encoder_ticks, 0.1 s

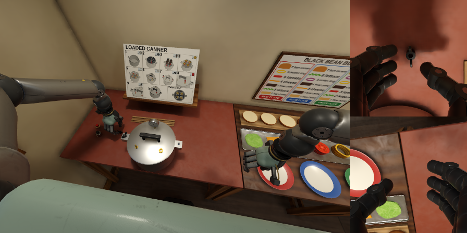R joints 108 64 -127 135 -69 -10 70, 355 -295 1008, 1 0 -100, 6 100 1, 45, tips 0 -30 145, 23 32 147, 0 32 147, -23 33 147. L joints 87 53 -125 80 -55 5 -78, 510 436 879, -4 1 -100, 95 -30 -4, 30, tips 0 25 145, 23 -23 146, 0 -23 146, -23 -23 146. Torso joints 871. Base. Camera 129 12 1589, 59 10 -80, 16 -99 0
3278,2778,598,3585,1265,1938,2844,45,0,-30,145,23,32,147,0,32,147,-23,33,147,3042,2652,625,2962,1422,2101,1156,30,0,25,145,23,-23,146,0,-23,146,-23,-23,146,871,0,0,2048

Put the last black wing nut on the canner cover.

3278,2778,597,3585,1266,1938,2844,45,0,-30,145,23,33,147,0,32,146,-23,33,147,3039,2653,624,2965,1429,2096,1160,31,0,25,145,23,-24,146,0,-23,147,-23,-23,146,871,0,0,2048
